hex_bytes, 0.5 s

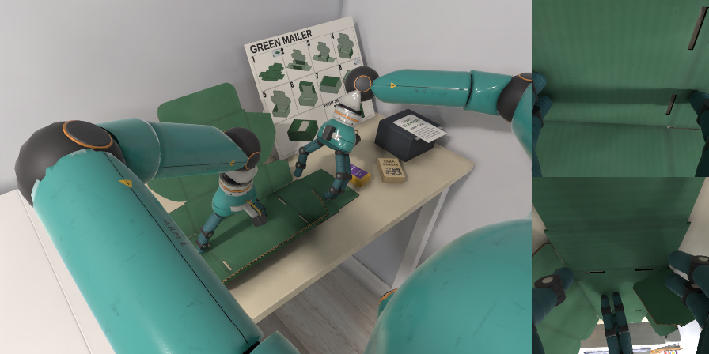R 119 567 671, -38 86 -34, 64 -2 -76, 84, tips 0 -51 145, 12 50 146, -12 50 147. L -62 599 550, -10 98 15, -78 1 -63, 126, tips 0 73 145, 12 -73 146, -12 -72 146. Base. Camera 617, 1 64 77, 100 -2 0

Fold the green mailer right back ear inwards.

8714B97F26787FE7F85548008008008008008008008008008008008008008008001988007F480A80080C801800800800800800800
